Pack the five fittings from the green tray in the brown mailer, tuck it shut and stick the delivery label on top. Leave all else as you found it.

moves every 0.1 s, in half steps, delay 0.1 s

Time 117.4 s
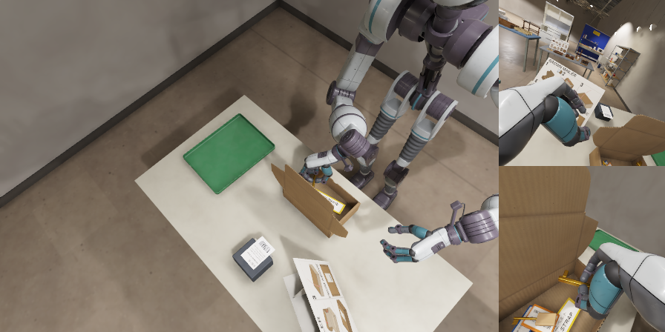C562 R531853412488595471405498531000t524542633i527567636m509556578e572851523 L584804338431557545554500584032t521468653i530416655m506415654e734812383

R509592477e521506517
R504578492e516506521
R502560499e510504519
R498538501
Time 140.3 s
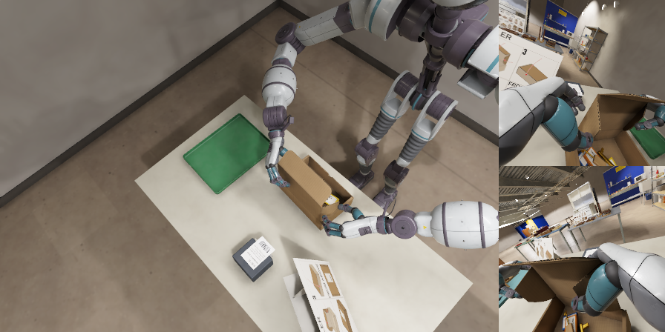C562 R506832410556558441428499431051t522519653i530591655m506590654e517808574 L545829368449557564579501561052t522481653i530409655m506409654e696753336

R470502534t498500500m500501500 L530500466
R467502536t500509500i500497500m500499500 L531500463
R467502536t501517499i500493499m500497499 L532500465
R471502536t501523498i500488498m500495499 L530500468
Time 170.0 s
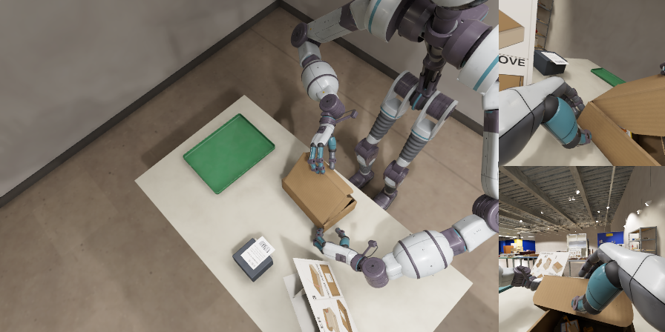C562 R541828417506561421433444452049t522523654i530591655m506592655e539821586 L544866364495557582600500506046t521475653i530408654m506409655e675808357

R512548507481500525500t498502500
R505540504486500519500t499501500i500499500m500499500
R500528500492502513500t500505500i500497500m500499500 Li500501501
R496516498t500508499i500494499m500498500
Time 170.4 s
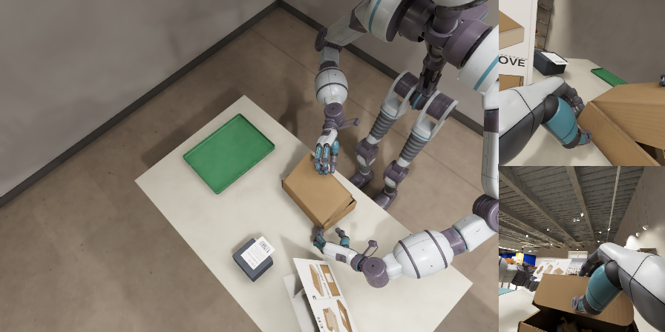C562 R544836419497551414444428459048t521523653i530591655m506592654e567834590 L544866364495557582600500506047t521475653i530408654m506409655e675808357

R496510498i500495499e518508495 L498502501
Rt500506499m500497500
Rt500503500i500497500m500498500
R496506498t499501500i500499500m500499500
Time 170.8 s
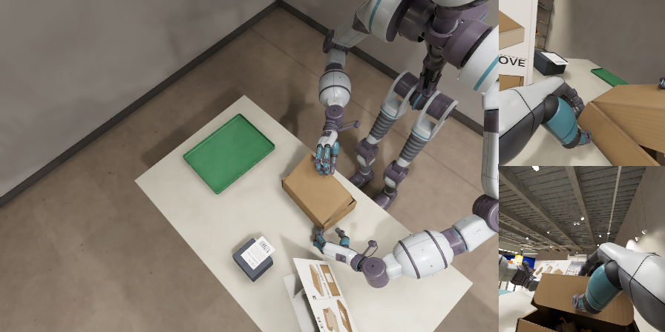C562 R544837419495549413446426461043t522527653i530589654m506591654e574837589 L544866364495557582600500506046t521475653i530409655m506409655e674808357

R496510498502500499500t499500500
R496514498502500496500
R494520499504502495500t499500500 Li499501499
R496528498506502491500t499499500i500501500
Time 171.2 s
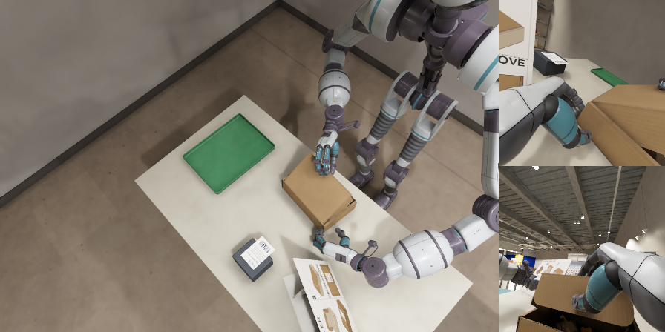C562 R544838419496550414445426460043t522526653i530588654m506590654e573836589 L544866364495557582600500506046t521475653i530409655m506409655e674808357

R496530498508500490500 L500498500498500501500
R496530498511500488500 L501496497497498502500t500498500m500502500
R494528499513500484500m500501500 L500490493492496506500t500495500i501500500m500506500
R494526499514500481500 L501482487486494507500
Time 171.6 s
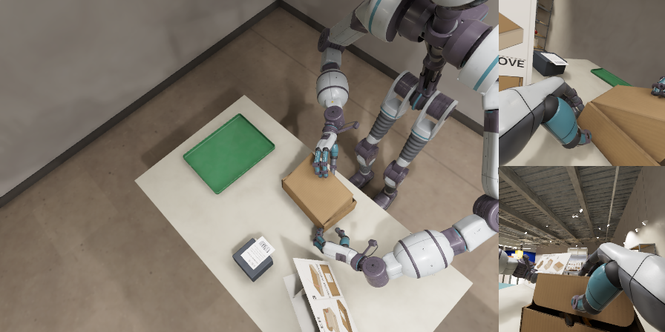C562 R544844419499555416440433457046t523524653i530589654m506591654e566834590 L544866364494558581600501507046t521475653i529409654m506409655e675808357

R497520499516500480500m500498500 L502474484479490512500t500499500m500501500
R502518503516500480500t500504500i500499500 L500466481474488515500t500493499i500506500m500502499
R509514506515500483500t500505500i500498500m500496500 L497458478468486517500t500499500i500501500m500501500
R517512511512500485500e460474500 L495452477463484520500t500499500i500503500m500501500
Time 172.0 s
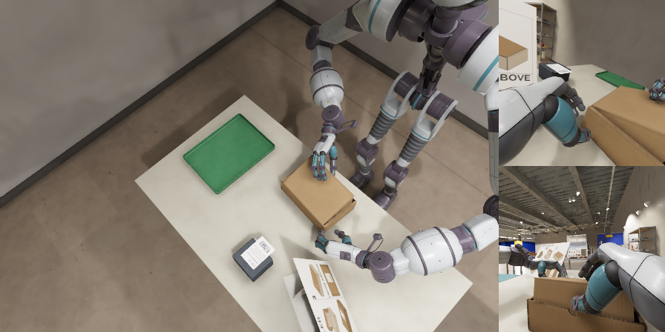C562 R544848420507562422431446451046t522524653i530589654m506593655e552828589 L544861360484569571599510512039t521470653i530410654m506414655e683805355

R520514516509500489500t499499500i500503500m500498499e476482507 L488450479462482523500t500499500i500501500
R520516516506500491500 L480452480462484523500t501490498i500507499m500503499e534472487
R514516510506500494500 L475464488469488518500t500501500i500501500m499500500e517480489
R504508502m500498499 L481478493483494511500i500501500m500499500e505490497
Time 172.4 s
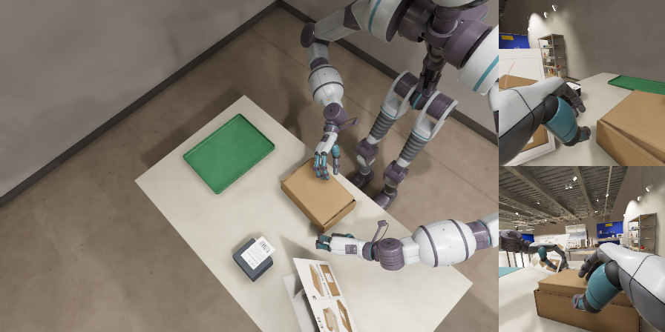C562 R548851423513566426427456448045t522526653i530590654m506593655e547824590 L540852355466581547594529519032t522466653i530414654m506415654e693799352

Rt500499500m499497499
hold
Rm499497500
hold
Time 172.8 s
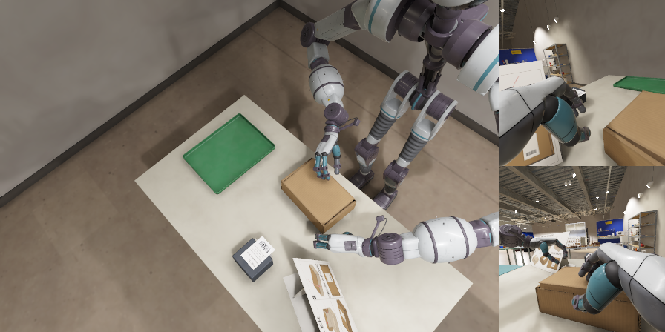C562 R549852423513567427427457447046t521525653i530591654m506592654e547824590 L538849353461583540592534519034t521469653i530415654m506414654e693798352

R501502502 L493498500497498502500
R504508502 L471492500483494511500e488494493
R505516504m500498500 L451484501471492517500e481488489
R505518504 L443478501467492519500e473502496
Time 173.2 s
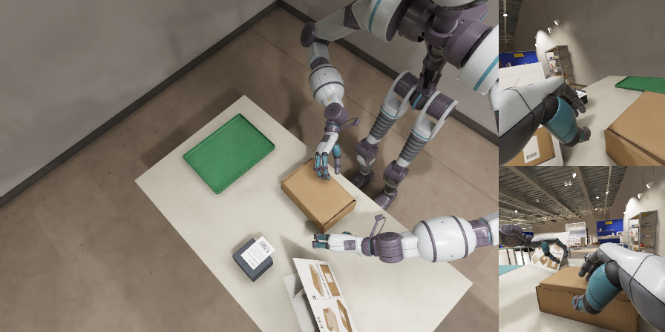C562 R549853423513567427427457447046t521525653i530591654m505591655e548824591 L535849353457583535590538519035t521469653i530415654m506414654e693797352

R504516502m501498499 L438482505467492522500e470538520
R504514502m501498499 L429500509468492524500
R503510501 L420516512471494524500
L415528513475496524500
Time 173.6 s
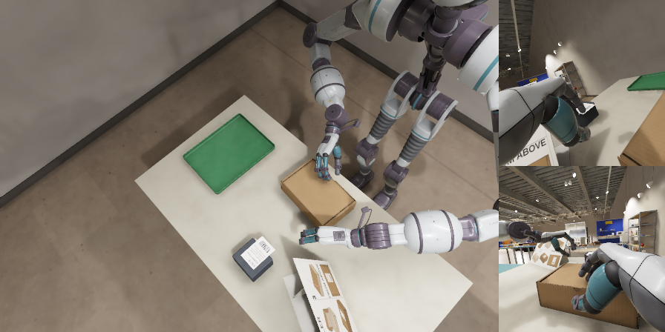C562 R550856424513567427427457447046t521525653i530591654m506591654e550825591 L521846353443581512582556512035t521469653i530415654m506414654e685804355

L417538509479496523500
R499504498502498499500 L422544506484498520500
Rm499498500 L435544503488502518500
L453532498493502514500
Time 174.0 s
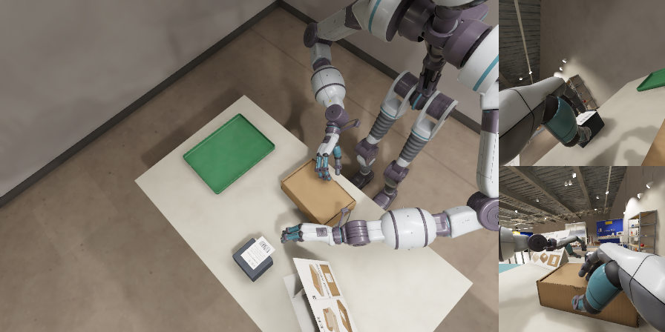C562 R550856424513567427427457447046t521525653i530591654m507591654e550825591 L503853355431572500572569504035t521469653i530415654m506414654e671813361

Rm499498501 L473524496
Rm499499501 L490512499499500503500
hold
L500500500
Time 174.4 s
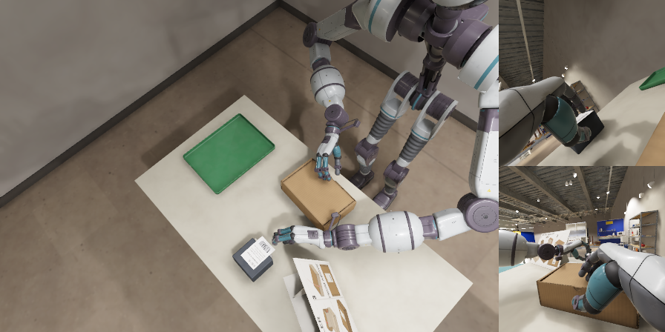C562 R550856424513567427427457447046t521525653i530591654m506591654e550825591 L496858355426567498567574501035t521469653i530415654m506414654e662810359

hold
hold
R502498499 L493500497
R503490501 L487502494
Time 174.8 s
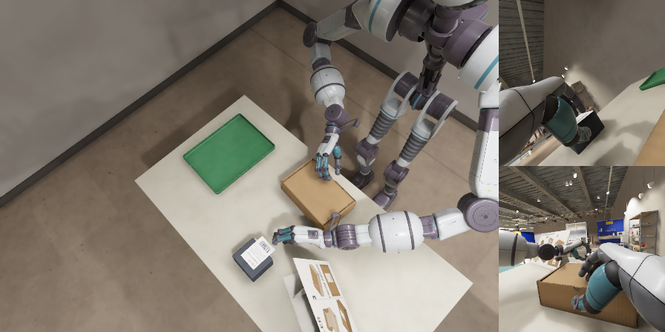C562 R550856424513567427427457447046t521525653i530591654m506591654e550825592 L496857355426567498567574501035t521469653i530415654m506414654e662810359

R501474502m499499500 L475502490
R498462501501500497500t500502500i500499500m500498500 L467504486
R490462499502498496500t500505500i500496500m500495500 L461504485
R481466496506496494500t500505500m501494500 L461504485t500499500m500502500
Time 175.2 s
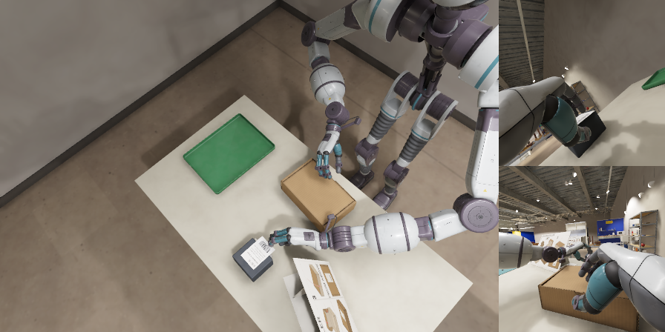C562 R550851424514568428427458447045t521525653i530591654m505590655e547823592 L491858353426567498567574501035t521469653i530415654m506414654e656808358

R468474492508496490500t500505500i500496500m501494500 L469504489t500496500i500503500m500505500
R459480489508496487500t500504500i500496500m500494500e426454482 L480504492
R451486484509494484500t500504500i500496500m500494500e420446476 Lt500496500i500503500m500505500
R442490481511494483500t500504500i500496500m500494500 Lt500497500i500503500m500505500
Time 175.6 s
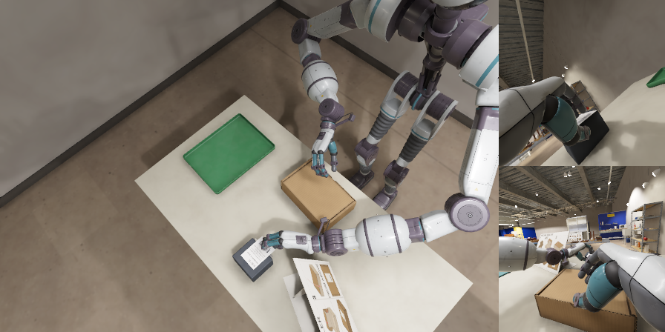C562 R544846423521570431425466443033t522531653i530586654m506582655e534816589 L485859350426567498567574501029t521467653i530417654m506418654e648805358

R439494480513494484500t500504500i500496500m500494500 L500500500t500497500i500503500m500505500
R439496480513492484500t500504500i500496500m500494500 Lt500497500i500503500m500505500
R436496480512492482500t500505500i500496500m500494500 Lt500497500i500503500m500505500
R435494481514494481500t500505500i500496500m500494500 Lt500497500i500503500m500505500
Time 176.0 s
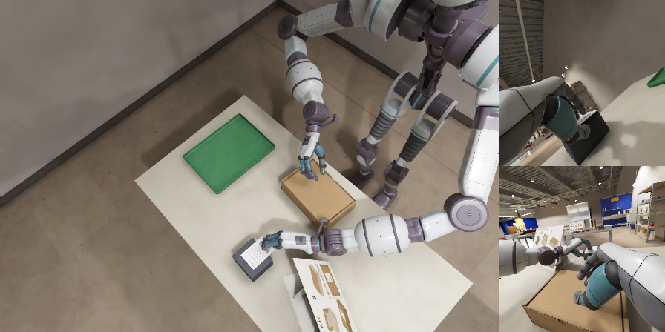C562 R532844419532572438425480437022t522535653i530581654m506575655e519804583 L484859350426567498567574501021t522463653i530420654m506424655e648805358

R436494480513494484500t500505500i500496500m500494500 Lt500497500i500504500m500505500
R437494481513494484500t500505500i500496500m500494500 Lt500497500m500505500
R442496481512494482500t500505500i500495500m500495500 Lt500496500i500504500m500505500
R445496482512494485500t499505500i500495500 Li500504500m500500499
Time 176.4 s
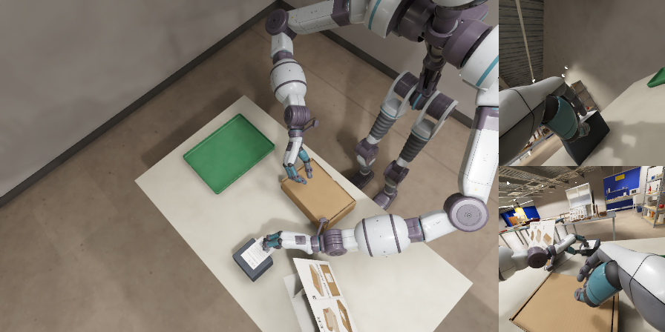C562 R519843415544572446426496433010t522541653i530576655m506567655e506791575 L484859350426567498567574501013t522460653i530424654m506429655e648805358

R458498487509496489500t499505500i500495500e467454472 Lt499496500i500504500
R471496493506498494500t500505500i500495500 Lt500495500i500504500m500500499
R486498497t500505500i500495500 Lt499500500i500504500
R497500499502500499500t500504500i500495500 Li500504501m500501500
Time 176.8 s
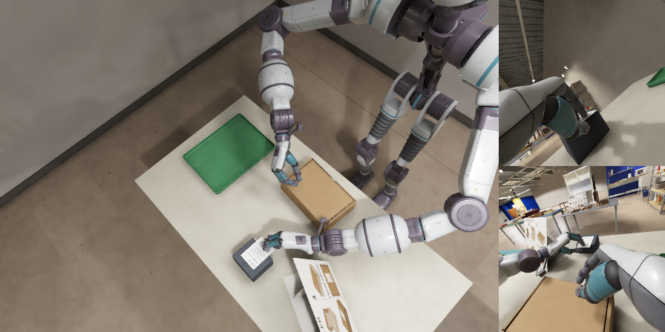C562 R511842412552571452428506431000t521547654i530570655m506564655e499781569 L484859350426567498567574501009t522458654i530429654m506428655e648805358

Rt500502499i500499499m500500499 Lt500497499i500501500
Rt500505499i500497499m500499499 Lt501492498i500501499m500502499
Rt500505498
hold
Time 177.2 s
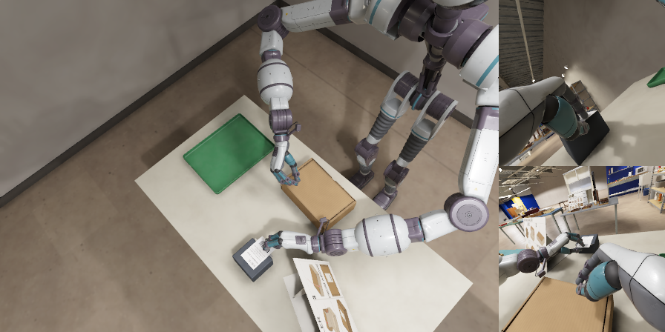C562 R510842412553571453428507431000t521551653i530567654m506564654e499781569 L484859350426567498567574501007t521457653i530431655m506428655e648805358

Rt500503499 L498496501t500495499i500503499m500503499
L498486501
L498470501t500498500
L498456501
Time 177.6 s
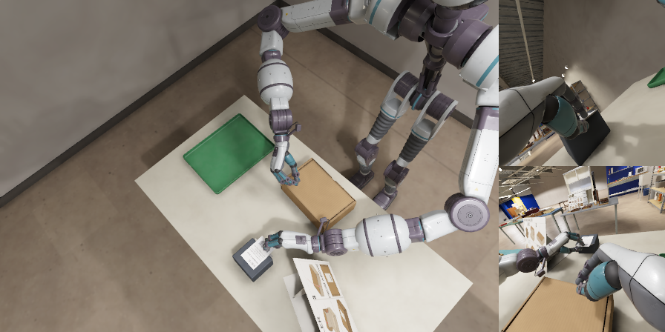C562 R510842412553571453428507431000t521552653i530567655m506564654e499781569 L484857350426567498567574501003t521454653i530430655m506431654e649805358

L500444500t501499500m500499500
L502434499t501499500i500499500
L502426499t500498499i499500500m500501500
L503426505503500501500i500500501m500501500
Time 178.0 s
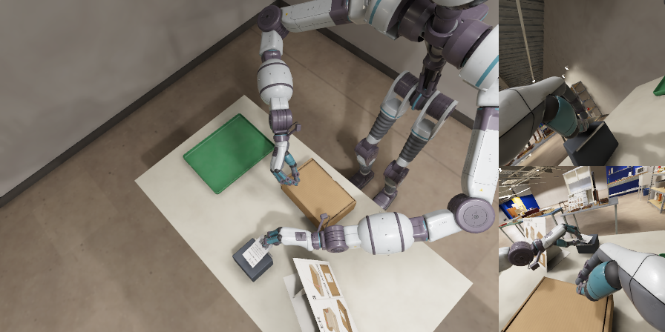C562 R510842412553571453428507431000t521552653i530567655m506564654e499781569 L484846350426567498567574501001t522453653i530433654m506431654e652804357

L518436519507498507500i500501500
L534450533510496512500
L550470546513494516500
R500498500 L557480553515492519500
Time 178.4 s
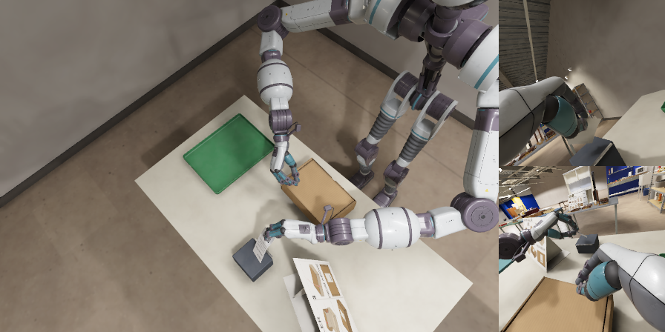C562 R510842412553571453428507431000t521552653i530567655m506564654e499781569 L488832354424564500564576506000t522451652i530433654m506431654e659812361

L564492561519492521500
L569494565520492523500
L574496568522492522500t500499500
L576498572522492519500i500501500
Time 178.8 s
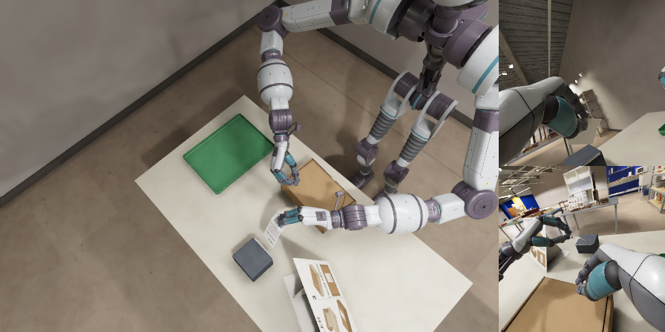C562 R510842412553571453428507431000t521552653i530567655m506564654e499781569 L501828366415553503553583519000t522451652i530433654m506431654e672832382

L575498570522492519500
L575500570521492517500
L577504569523494516500t500499500
L577506569524494515500m500501500
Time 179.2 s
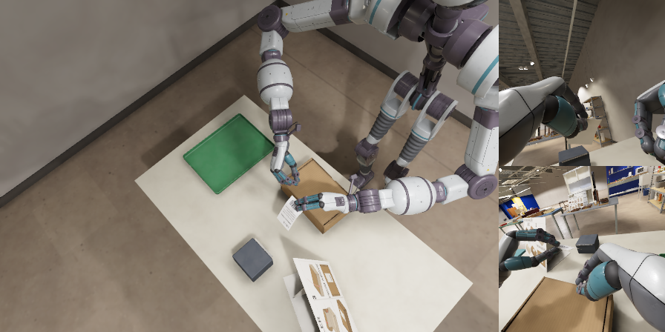C562 R510842412553571453428507431000t521552653i530567655m506564654e499781569 L517827381409541505541584535000t522451652i530433654m506431654e686846407

L577510566523494513500
L577512566522494512500
L572518558521496510500t500498500e568500585
L561526548519496507500e561494563
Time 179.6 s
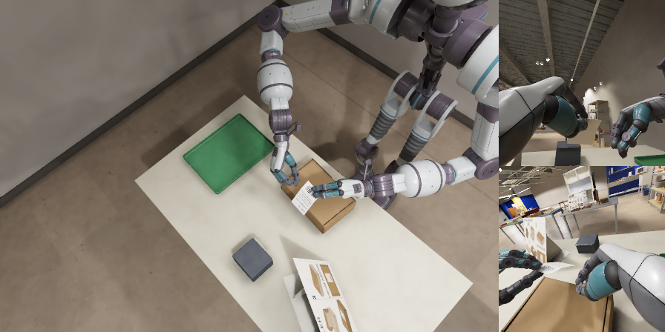C562 R510842412553571453428507431000t521552653i530567655m506564654e499781569 L534828395406532507531581550000t522450652i530433654m506432654e702850429

L538536532512498504500e547490527
L517544515507500503500i500502500m500501500e527492497
L507546507e516492480
L507544507e516492480
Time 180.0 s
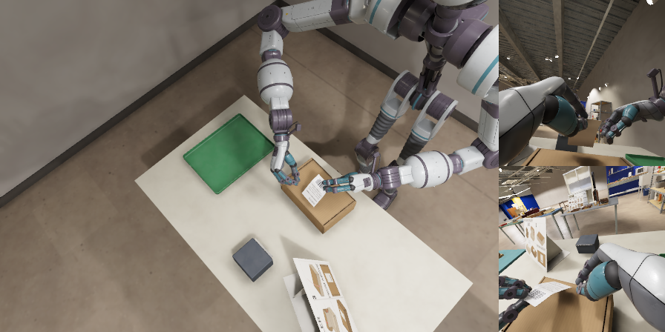C562 R510842412553571453428507431000t521552653i530567655m506564654e499781569 L543834402404528508527576558000t522450652i530433654m506432654e711848437

L511534509i500502499m500501500
L515530512
L516530513
L512526511
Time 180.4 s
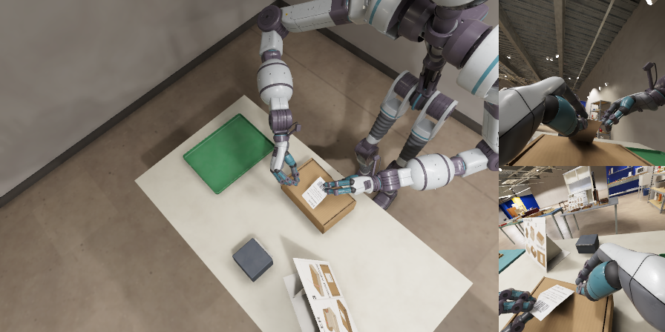C562 R510842412553571453428507431000t521552653i530567655m506564654e499781569 L546842404404528508527576559000t522450653i530433654m506433654e715847434

L509522506
L505514504
L502508503
hold
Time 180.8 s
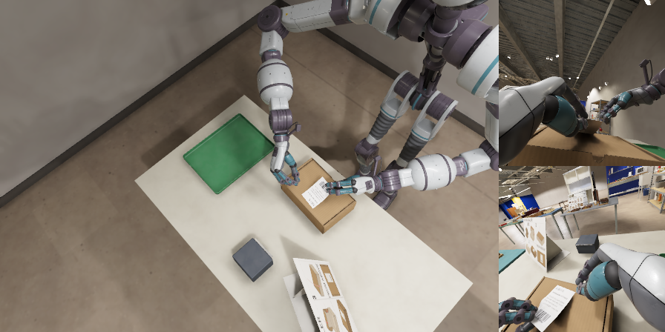C562 R510842412553571453428507431000t521552653i530567655m506564654e499781569 L548847405404528508527576559000t522450653i530433654m506433654e717846433

hold
R507502496
R515504490
R527508480
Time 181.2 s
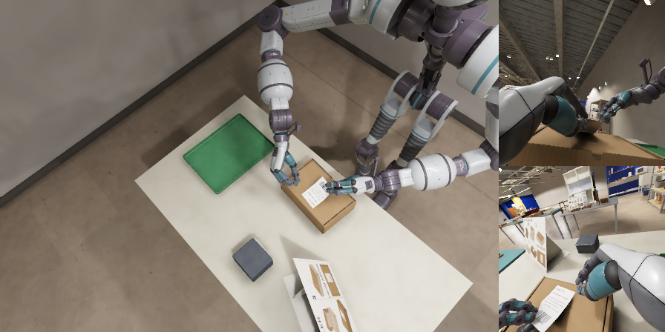C562 R511842412553571453428507431000t521552653i530567655m506564654e499781569 L548847406404528508527576559000t522450653i530433654m506433654e717846433

R539512472
R548514468
R547512466498502501500
R548514468
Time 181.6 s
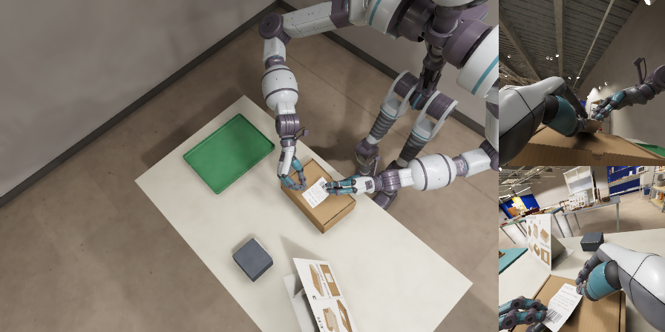C562 R518844406553571453428507431000t521552653i530567655m506564654e500788564 L548847406404528508527576559000t522450653i530433654m506433654e717846433

R547514469e513538470
R537516473e511530473
R527522480e511528481
R515528490e512524490
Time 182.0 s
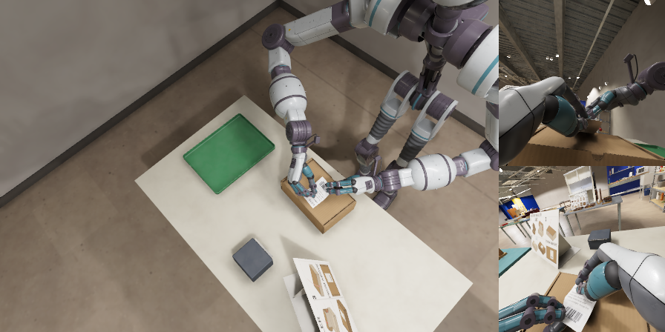C562 R527847400552571452428506431000t521552653i530567655m506564654e503796558 L548847406404528508527576559000t522450653i530433654m506433654e717845433

R505528497e509518496
R502522499e506510498
R501524502e504510499 Li500501500
R502522503e506508501 Lt501499500
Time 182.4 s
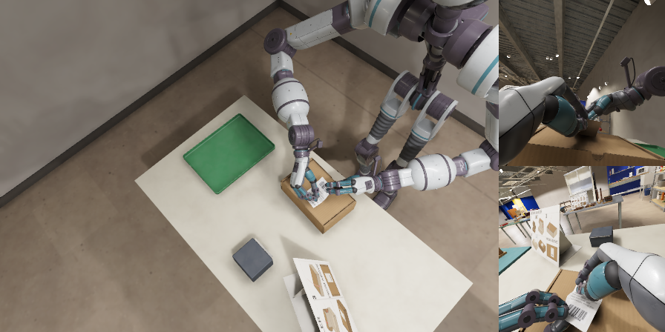C562 R529852398552570451428506431000t521552653i530567655m506562653e505800556 L548847406404528508527576559000t521450653i530433654m506433654e717845433

Re504508502 L502500499t501500500i500499500
Lt500501500m500499500
Li500498500m500498500
Lt500502500i500498500
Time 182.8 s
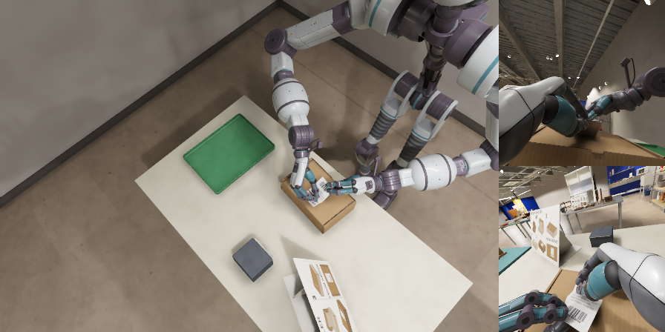C562 R529852398552570451428506431000t521551653i530567655m506561652e505800556 L548847406404528509527576559000t521451653i530433654m506433654e717845433

Lt501503500i500496500m500496500
Lt501508500i500493500m500493500
Lt501513500i500490500m500490500
Lt501514499i500491500m500491500
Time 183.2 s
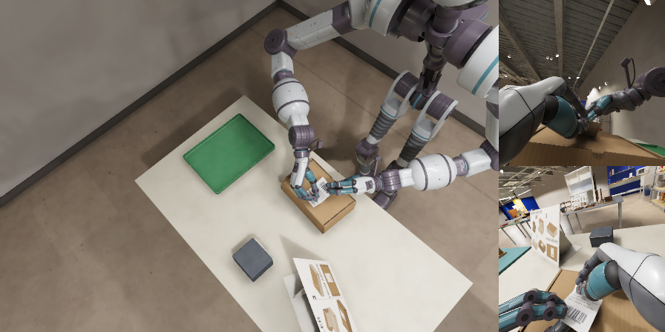C562 R529852398552570451428505431000t521551653i530567655m506561652e505800556 L548847406404528508527576559006t520455653i530429654m506429654e718846433

Lt502513500
Lt503508500
hold
Lt501497500
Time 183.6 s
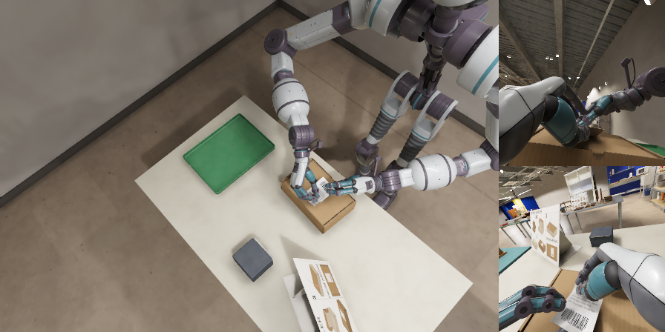C562 R529852398552570451428506431000t521551653i530567655m506560651e505800556 L548847406404528508527576559030t521470652i530420654m506420654e717846433

Lt499494500
L500500500
L502500503
L509500506
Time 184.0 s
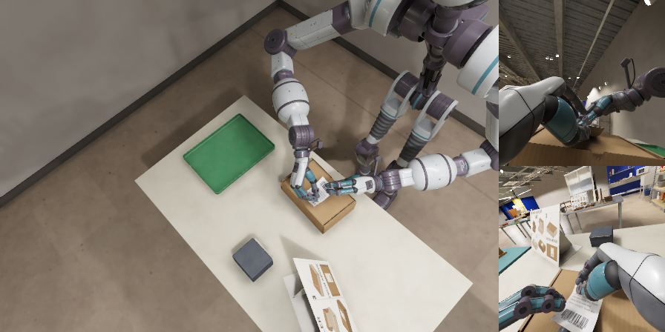C562 R529852398552570451428506431000t521551653i530567655m506560651e505800556 L548847406404528508527576559026t522466653i530420654m506420654e718845433

L513502508
L518504512
L522502514
L526500514503500498500
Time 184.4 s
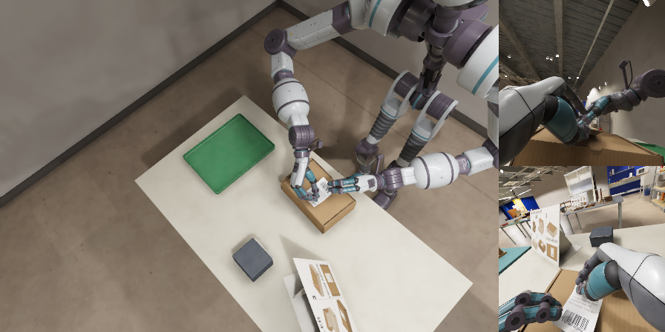C562 R529852398552570451428506431000t521551653i530567655m506560651e505800556 L551847408404528508527576559025t521465652i530420654m506420654e721845435

L526496514507498496500t500501500m500501500
L519488504514496488500t500498500i500504500m500504500
L513478494523496480500
L510474486525496476500m500504500
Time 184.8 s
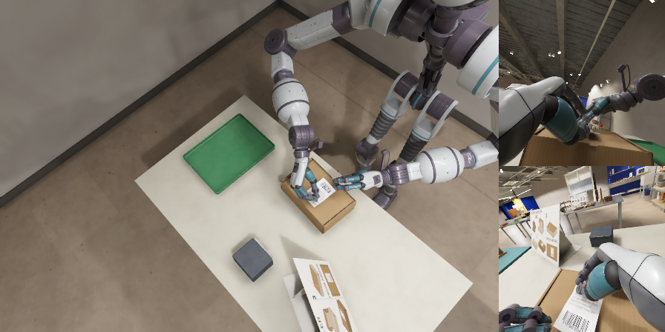C562 R529852398552570451428506431000t521551653i530567655m506560651e505800556 L557846410405531509530572563024t521465653i530421654m506421654e725843443

L506478479527496475500t500497500i500504500m500504500e440516652
L502484470528496474500m500504500e417516632
L497488463530494473500i500504500m500504500e409516594
L493492454536494467500t500498501i500504500m500504500e403520542
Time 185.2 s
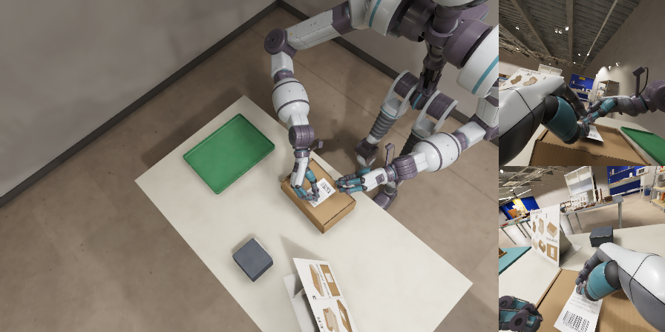C562 R529852398552570451428506431000t521551653i530567655m506561652e505800556 L558842407412545515539551576015t522462653i530426654m506426654e715847472

L491498446541492461500t500497500i500504500m500504500e410528480
L488506446545492459500t500497500i500504500m500505500e429530422
L487518451541492461500t500495500i500504500m500505500e454524384
L490526463531494470500i500504500m500504500e479514389
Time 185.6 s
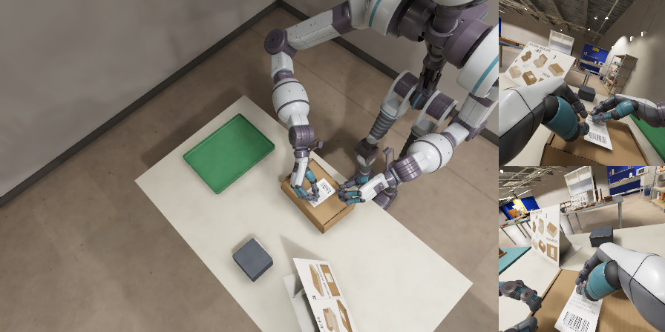C562 R529852398552570451428506431000t521551653i530567655m506560651e505800556 L557843397425560527544515588008t522459653i530430654m506431654e697852469

L495532477520496480500t500496500i500504500e502504412
L496532491509498489500t499496500i500503500e522496435
Rt500503499 L496528498t499496500e532492447
L500524500t500496500e531492463
